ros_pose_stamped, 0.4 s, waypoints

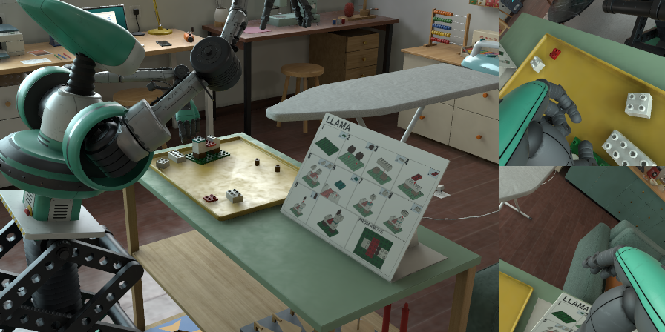R 600 -131 1265, -1 1 -100, 100 -9 -1, 96, tips 15 -12 123, 21 106 124, 4 106 125, -13 107 122, -28 104 102. L 495 261 837, 1 0 -100, 36 93 0, 13, tips 17 -27 107, 17 -67 108, 7 -44 74, -10 -41 64, -21 -39 59. Base. Camera -352 -1435 1536, 50 77 -38, 84 -54 0
right_pose: {position: {x: 0.5997, y: -0.1311, z: 1.2645}, orientation: {x: -0.739, y: -0.674, z: 0.000, w: 0.004}}
right_gripper: {position: 0.0960}
right_thumb: {thumb_x: 0.0150, thumb_y: -0.0120, thumb_z: 0.1231}
right_index: {index_x: 0.0211, index_y: 0.1056, index_z: 0.1242}
right_middle: {middle_x: 0.0040, middle_y: 0.1063, middle_z: 0.1253}
right_ring: {ring_x: -0.0125, ring_y: 0.1067, ring_z: 0.1216}
right_little: {little_x: -0.0281, little_y: 0.1044, little_z: 0.1022}
left_pose: {position: {x: 0.4948, y: 0.2609, z: 0.8366}, orientation: {x: 0.181, y: 0.984, z: 0.001, w: 0.003}}
left_gripper: {position: 0.0127}
left_thumb: {thumb_x: 0.0173, thumb_y: -0.0275, thumb_z: 0.1069}
left_index: {index_x: 0.0172, index_y: -0.0668, index_z: 0.1081}
left_middle: {middle_x: 0.0067, middle_y: -0.0437, middle_z: 0.0736}
left_ring: {ring_x: -0.0098, ring_y: -0.0408, ring_z: 0.0643}
left_little: {little_x: -0.0211, little_y: -0.0387, little_z: 0.0587}
base: {forward: 0.0000, left: 0.0000, turn_left: 0.000}

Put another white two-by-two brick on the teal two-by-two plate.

left_pose: {position: {x: 0.4418, y: 0.2616, z: 0.8112}, orientation: {x: 0.420, y: 0.907, z: 0.002, w: 0.000}}
left_thumb: {thumb_x: 0.0173, thumb_y: -0.0270, thumb_z: 0.1068}
left_index: {index_x: 0.0171, index_y: -0.0668, index_z: 0.1081}
left_middle: {middle_x: 0.0067, middle_y: -0.0437, middle_z: 0.0738}
left_ring: {ring_x: -0.0098, ring_y: -0.0398, ring_z: 0.0665}
left_little: {little_x: -0.0214, little_y: -0.0391, little_z: 0.0596}
base: {forward: 0.0001, left: -0.0001, turn_left: 0.000}
